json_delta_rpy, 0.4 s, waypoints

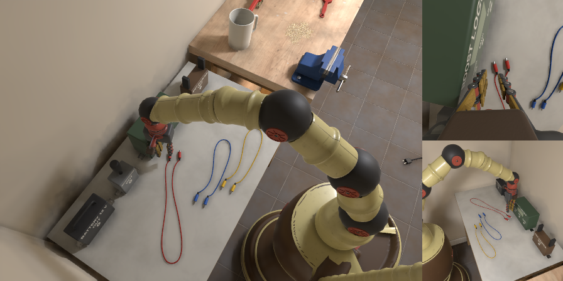R 675 186 71, 0 0 -100, -87 -49 -1, 28. Base. Camera 235 444 1087, 29 -36 -89, -76 -65 1

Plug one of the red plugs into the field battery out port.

{"arm": {"position": {"x": -8.6, "y": -4.8, "z": -57.2}, "rotation": {"roll": -0.4, "pitch": 0.3, "yaw": -0.1}}, "base": {"forward": 0.2, "left": 0.2, "turn_left": 0.0}}
